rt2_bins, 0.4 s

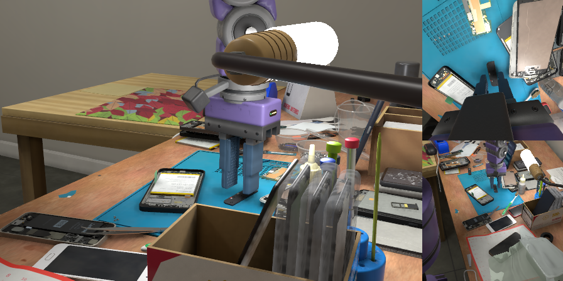R 589 127 29, 0 0 -100, 88 -48 0, 26. Camera 637 -570 294, -12 95 -28, 99 13 1

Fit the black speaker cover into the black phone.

0 128 128 119 130 127 128 186
